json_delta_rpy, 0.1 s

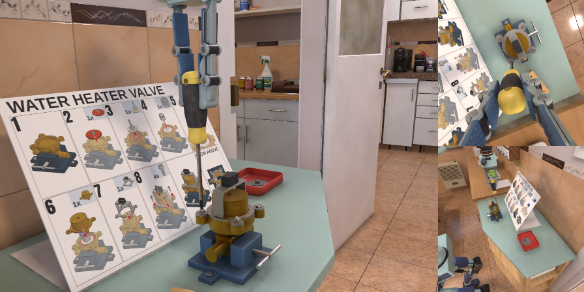R 506 254 1110, 0 0 -100, -94 33 0, 31. Base. Camera 239 718 1157, 44 -87 -23, -90 -44 -3

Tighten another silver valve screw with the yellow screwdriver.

{"arm": {"position": {"x": 0.7, "y": -0.1, "z": 0.1}, "rotation": {"roll": -0.2, "pitch": -0.1, "yaw": 12.5}, "grip": 0.16}}
